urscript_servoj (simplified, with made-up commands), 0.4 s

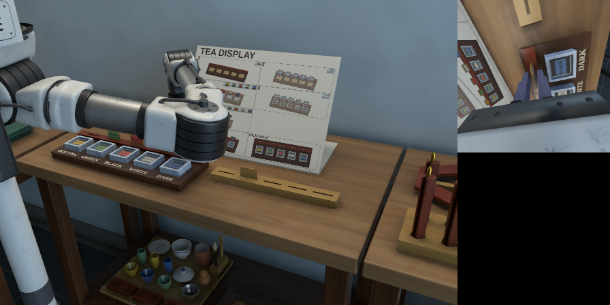R joints 72 81 -92 125 81 -93 135, 627 -60 861, 0 0 -100, -99 -14 0, 16. Torso joints 647. Base. Camera -128 -781 1377, 70 54 -46, 59 -80 -4
servoj([1.2574, 1.4109, -1.6134, 2.1878, 1.4140, -1.6274, 2.3590])
rq_move(218)
set_torso([0.647])
set_base([0.000, 0.000, 0.0000])

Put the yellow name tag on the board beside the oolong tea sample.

servoj([1.2798, 1.4627, -1.5223, 2.1842, 1.5088, -1.6709, 2.3281])
